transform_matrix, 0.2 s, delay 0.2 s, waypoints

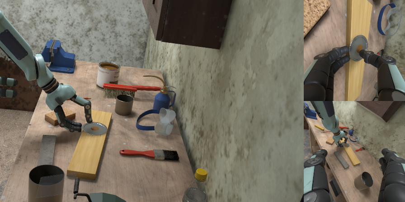R 511 -94 1184, 53 79 -31, 83 -39 41, 152, tips 0 -92 177, 15 90 178, -15 90 178. L 659 271 933, 63 23 -74, 70 25 67, 27, tips 0 25 176, 15 -24 178, -15 -24 178. Camera 1065 -956 1672, -11 90 -43, 97 20 17
right matrix: -0.203 0.825 0.527 0.511 0.473 -0.389 0.791 -0.094 0.858 0.409 -0.311 1.184; gripper: 0.152; thumb: 0.000 -0.092 0.177; index: 0.015 0.090 0.178; middle: -0.015 0.090 0.178
left matrix: -0.341 0.700 0.627 0.659 0.940 0.254 0.228 0.271 0.000 0.667 -0.745 0.933; gripper: 0.027; thumb: 0.000 0.025 0.176; index: 0.015 -0.024 0.178; middle: -0.015 -0.024 0.178

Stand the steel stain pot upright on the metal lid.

left matrix: -0.339 0.694 0.634 0.654 0.941 0.254 0.225 0.270 -0.005 0.673 -0.739 0.943; gripper: 0.043; thumb: 0.000 0.035 0.176; index: 0.015 -0.034 0.178; middle: -0.015 -0.033 0.178
